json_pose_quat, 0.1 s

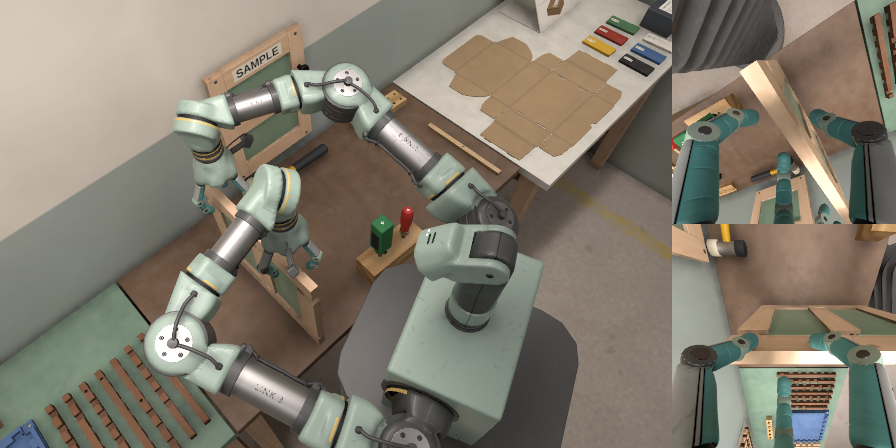R 583 -123 326, 0 0 -100, -62 78 0, 66, tips 0 -41 147, 35 20 147, -36 21 147. L 378 -44 325, 0 0 -100, 37 93 0, 65, tips 0 41 146, 35 -20 146, -35 -21 147. Base. Camera 60 353 1233, 25 -48 -84, -91 -42 -3
{"right": {"position": [0.583, -0.123, 0.326], "rotation": [0.001, 0.331, -0.944, -0.001], "gripper": 0.066, "thumb": [0.000, -0.041, 0.147], "index": [0.035, 0.020, 0.147], "middle": [-0.036, 0.021, 0.147]}, "left": {"position": [0.378, -0.044, 0.325], "rotation": [0.001, 0.186, 0.983, 0.000], "gripper": 0.065, "thumb": [0.000, 0.041, 0.146], "index": [0.035, -0.020, 0.146], "middle": [-0.035, -0.021, 0.147]}, "base": [0.000, 0.000, 0.000]}

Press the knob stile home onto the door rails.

{"right": {"position": [0.584, -0.124, 0.273], "rotation": [0.003, 0.329, -0.944, -0.001], "index": [0.035, 0.020, 0.146]}, "left": {"position": [0.380, -0.044, 0.272], "rotation": [0.000, 0.185, 0.983, -0.003], "gripper": 0.066, "index": [0.035, -0.020, 0.147]}}
